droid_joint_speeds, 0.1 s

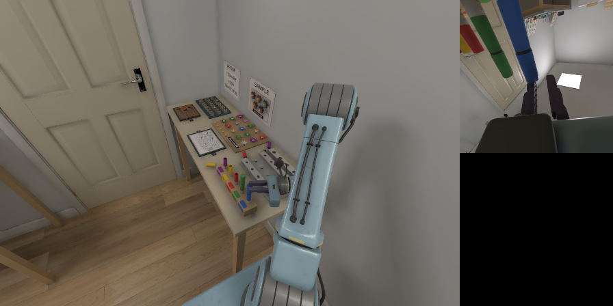R joints 46 43 -9 134 29 115 -37, 369 -121 125, 49 87 -5, -87 50 -1, 15. Torso joints 492. Camera 13 147 664, 67 -34 -66, -45 -89 0

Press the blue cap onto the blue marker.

[0.02, -0.18, -0.02, 0.05, -0.07, 0.05, 0.10, 0.78, 0.000]
